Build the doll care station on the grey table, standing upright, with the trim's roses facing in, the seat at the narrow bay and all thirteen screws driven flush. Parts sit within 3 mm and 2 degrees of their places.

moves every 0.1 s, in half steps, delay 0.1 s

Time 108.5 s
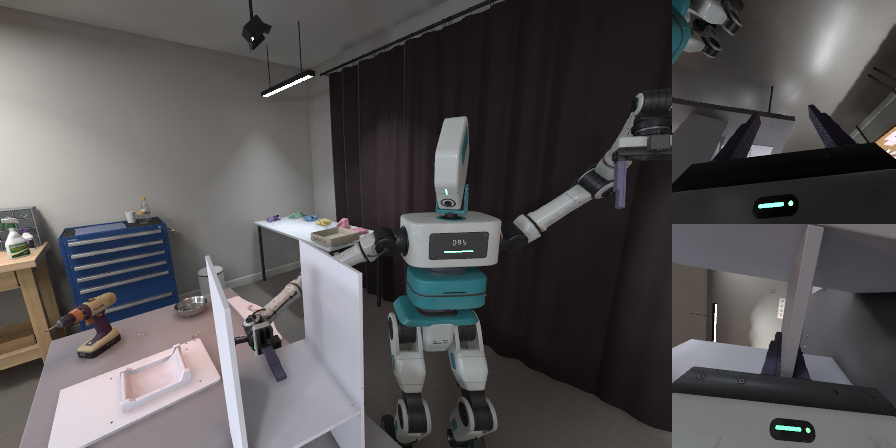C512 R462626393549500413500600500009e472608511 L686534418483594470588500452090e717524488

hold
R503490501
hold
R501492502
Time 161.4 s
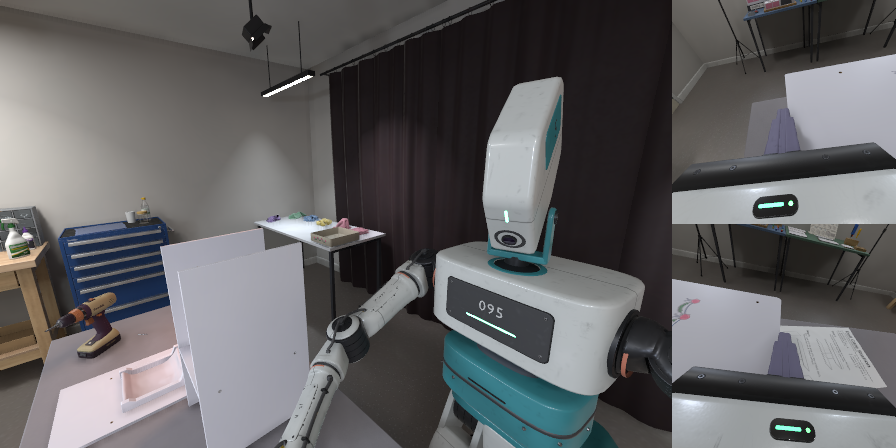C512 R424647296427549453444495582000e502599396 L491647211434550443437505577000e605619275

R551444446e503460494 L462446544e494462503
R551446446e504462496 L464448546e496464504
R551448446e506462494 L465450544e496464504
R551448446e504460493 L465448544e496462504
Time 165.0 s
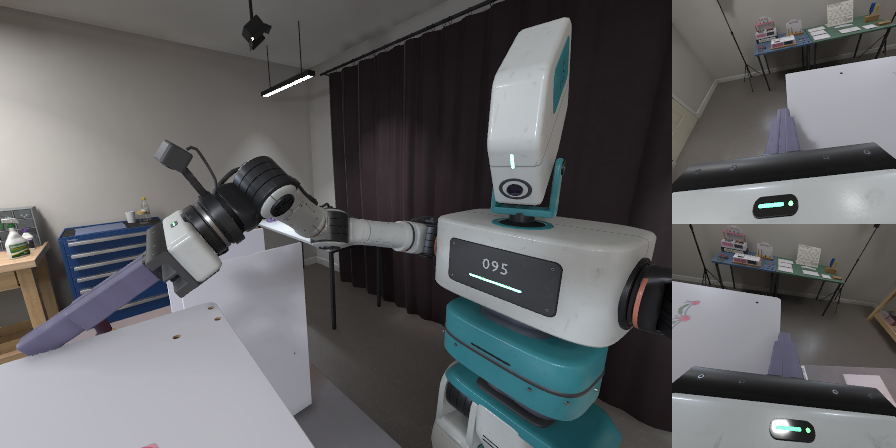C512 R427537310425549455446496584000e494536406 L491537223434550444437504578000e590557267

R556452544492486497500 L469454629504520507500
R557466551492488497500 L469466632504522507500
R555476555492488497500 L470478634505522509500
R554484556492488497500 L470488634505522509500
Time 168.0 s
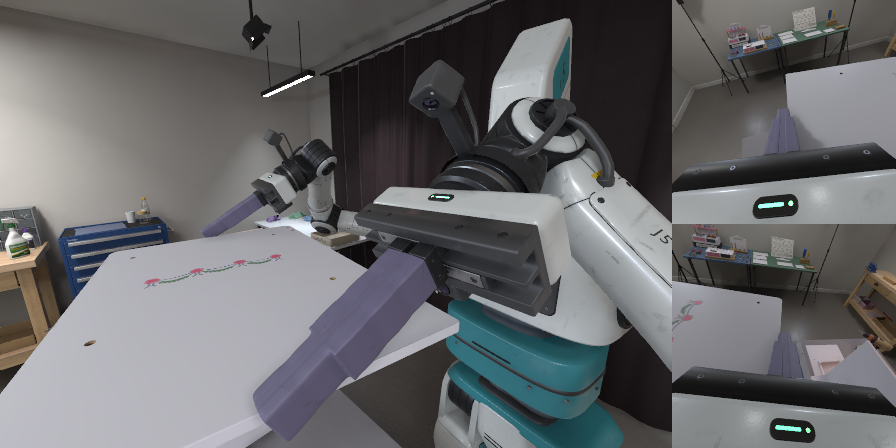C512 R437530378421550464457496590000e490541463 L489531283426550455449503586000e575552277

B471501462
R528492461 B466501454
R528492461 B461502447
L488490550 B456503442
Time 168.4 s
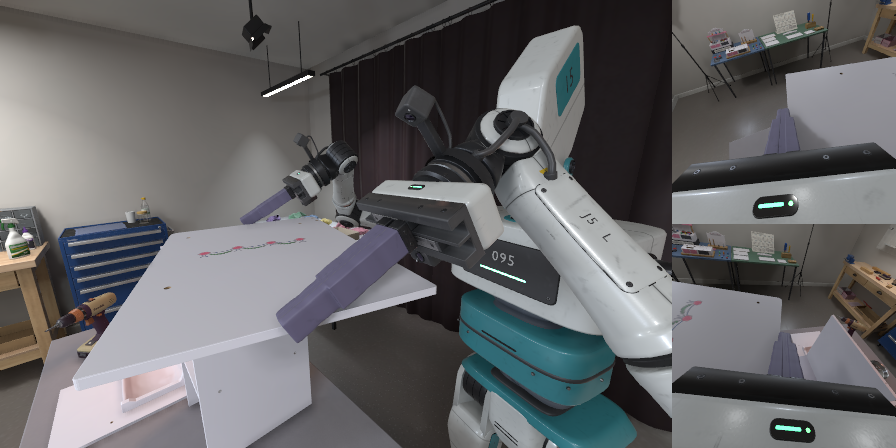C512 R448530406417550475469496595000e510541481 L488531305421550464460503592000e573552287

R526490457 B451503436
B448503431
B445503427
L497492548 B443504424
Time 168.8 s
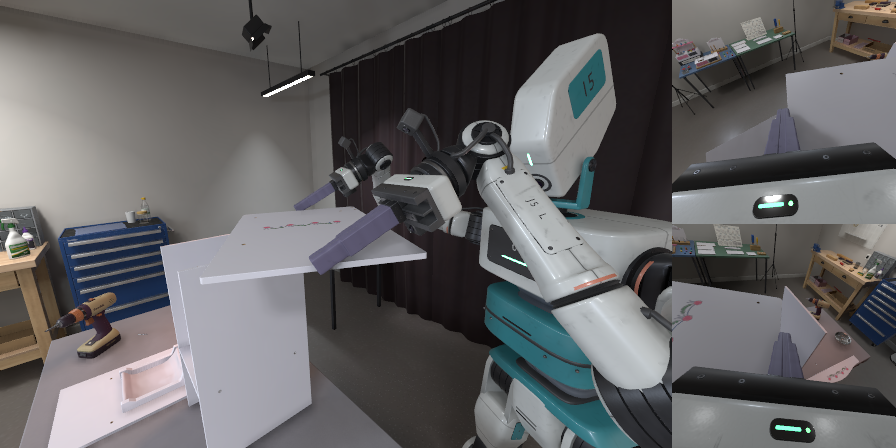C512 R478530452413550494491497600000e559541513 L493531344415550483482503598000e572552309

B441505421
R513490449 B440505419
B439505418
B439504419
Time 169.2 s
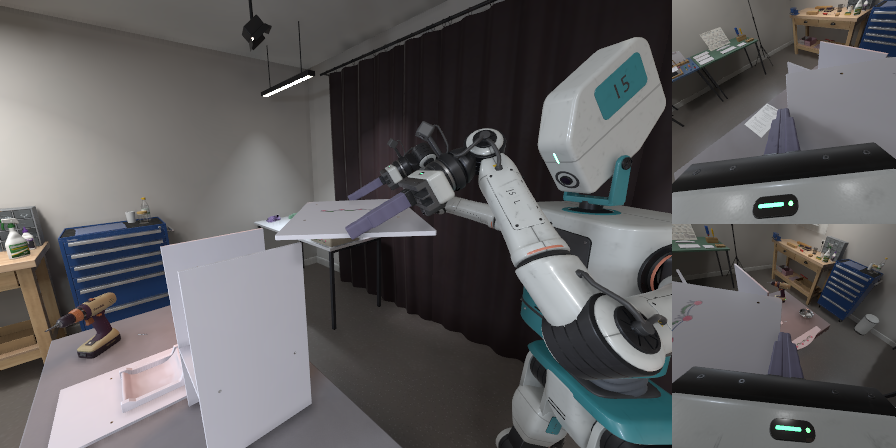C512 R520530492415550515516497599000e614541531 L508531384414550504507503600000e576552330

B440504420
R498492447 B442504422
B444505424
B446504428
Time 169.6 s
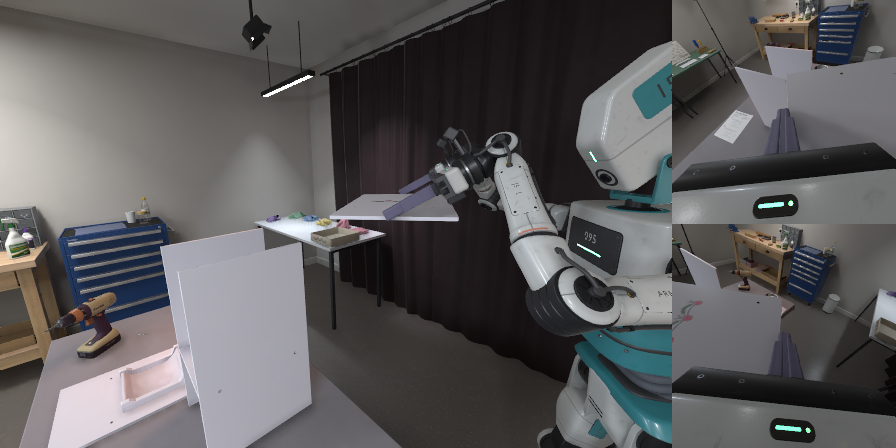C512 R570530520421550535539497592000e670541535 L532531418417550525530503595000e585552349

B449503433
B454503438
B458502443
B463502450
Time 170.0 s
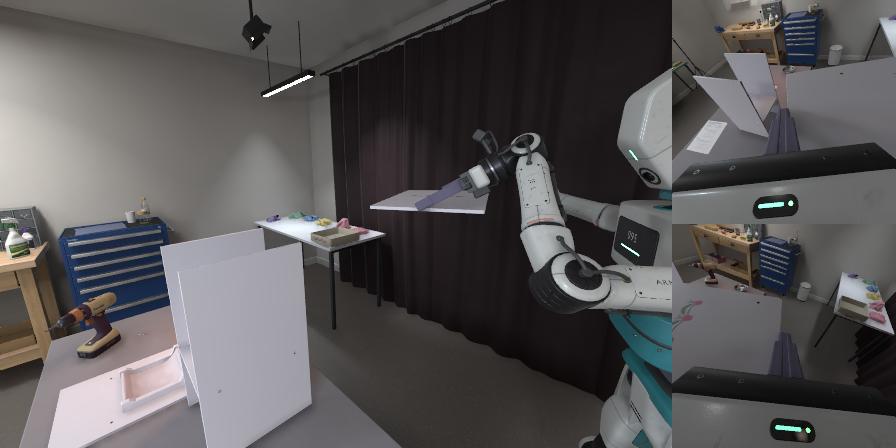C512 R609530532428550549554497584000e705541531 L554531438423550539546503589000e593552360

R477494452 L528492534 B468501457
B474501465
R472494455 L528492533 B479500473
R469494456 B485500481
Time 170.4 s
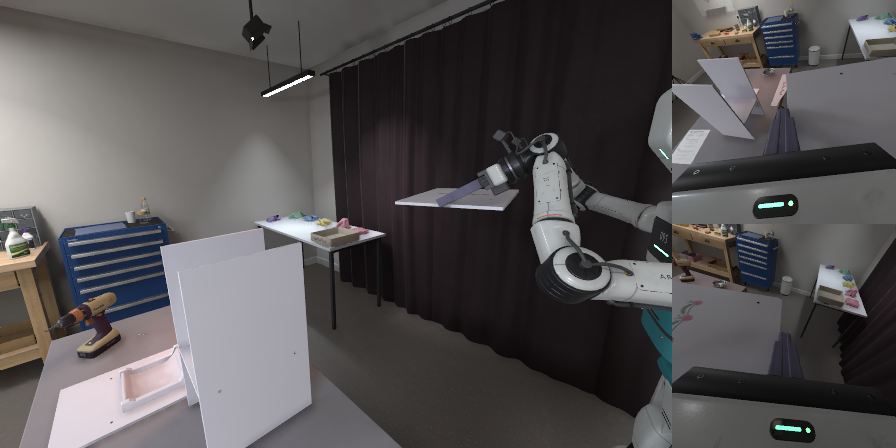C512 R640530536435550558565497576000e739541521 L573531450428550549558503582000e602552369

L529492531 B492500489
R469492456 L530494531 B501500495
B514500494
R468496459 B529500488
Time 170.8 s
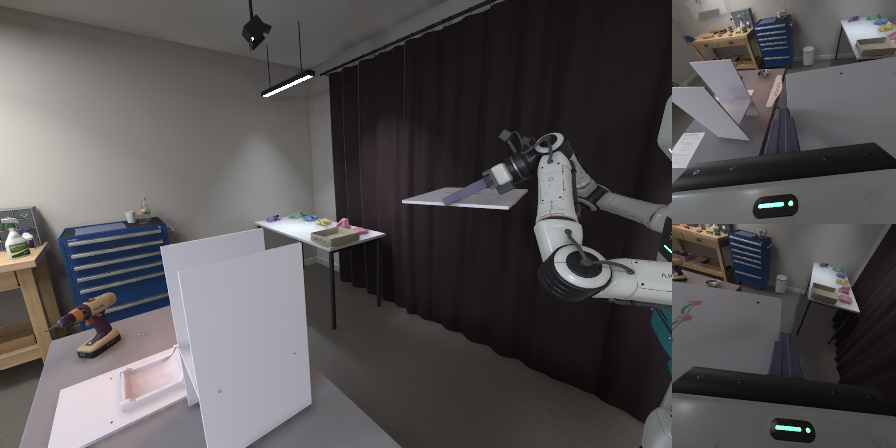C512 R643529537437549560567496574000e742540520 L574530453430550551560503580000e602552372

B539499483
B537499483
L534492533 B525500489
hold
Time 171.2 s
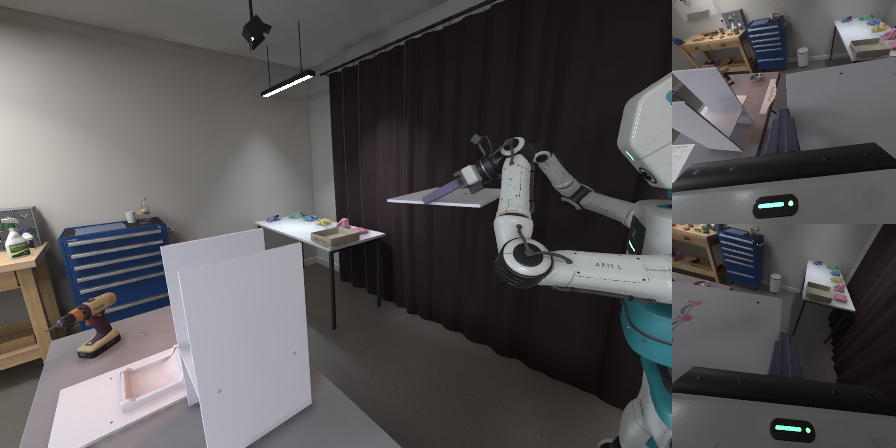C512 R638531551440550562570497571000e737540528 L565532470432551554563503577000e591552385

hold
B498500500
B501500499
B503500499
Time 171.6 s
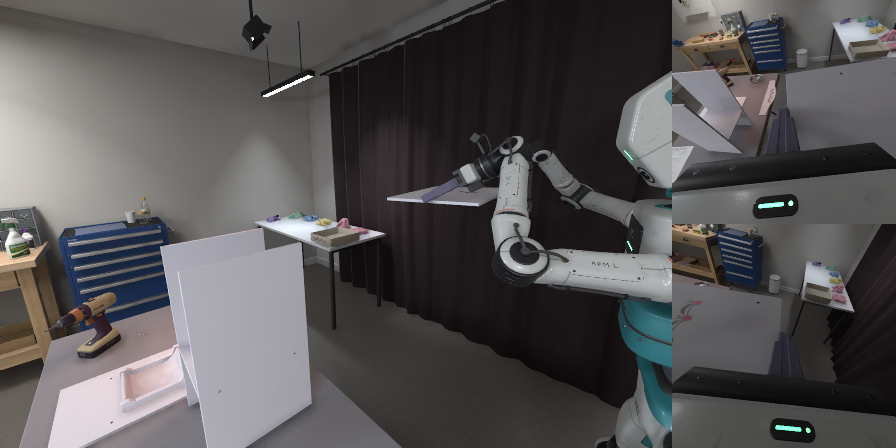C512 R638530550440550562570497571000e736540529 L566530470432550554563503577000e589552387

B503500499
B504500498
B504500498
B505500498
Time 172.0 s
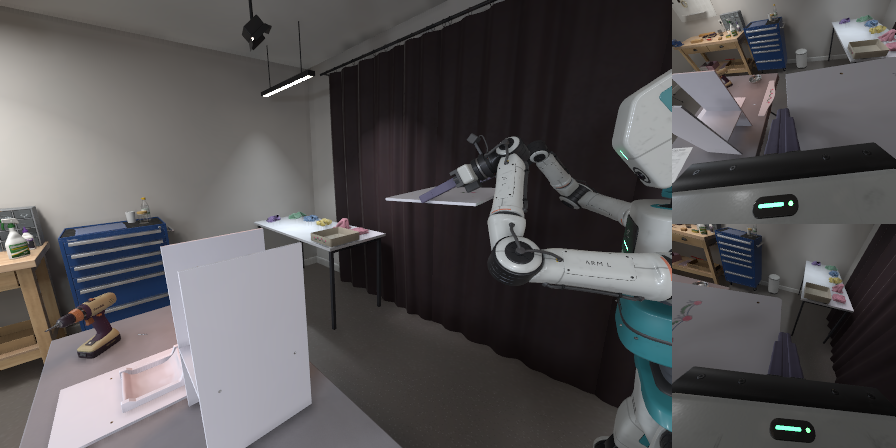C512 R638530552440550563571497571000e736540530 L565531472433550554564503577000e588552389

B506500498
B506500497
B506500497
B507500497
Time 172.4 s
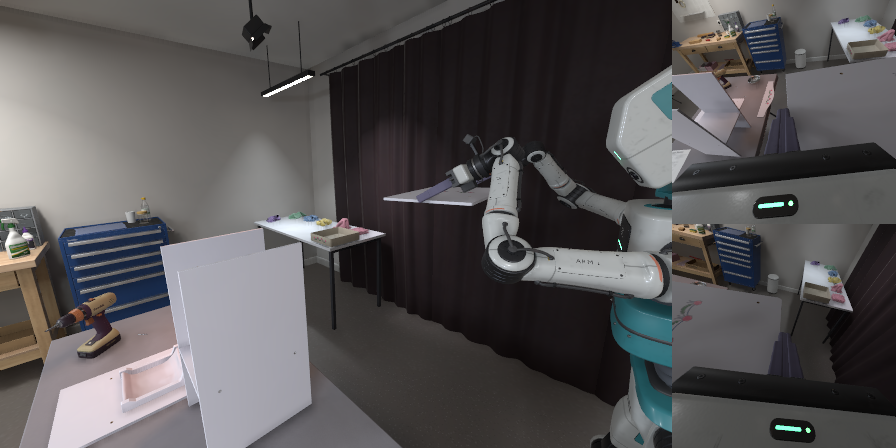C512 R637530554440550563571496570000e735540531 L563531474433550555564503576000e587552391

B508500497
B508500496
B508500496
B508500496
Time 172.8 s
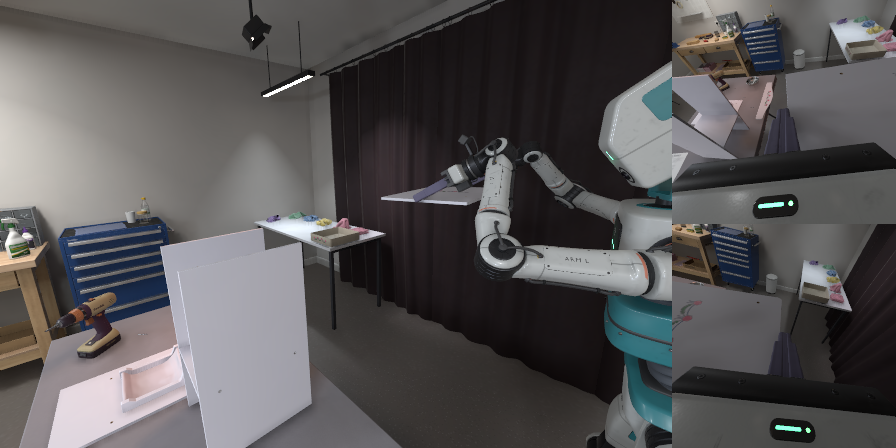C512 R636530557441550564572496569000e734540533 L561531478434550556565503576000e584552394

B509500496
B509500496
B510500496
B510500496
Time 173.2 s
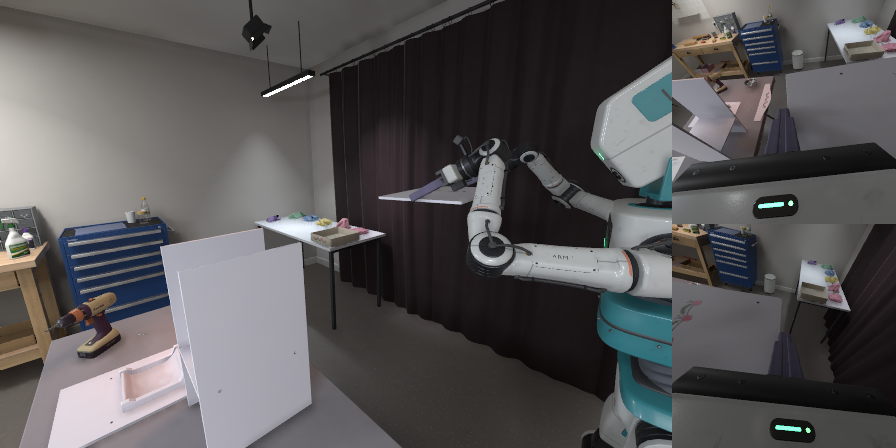C512 R635530561442550564573497568000e732540536 L559531483434550556566503575000e580552399

B510500496
B510500495
B511499495
B511499495
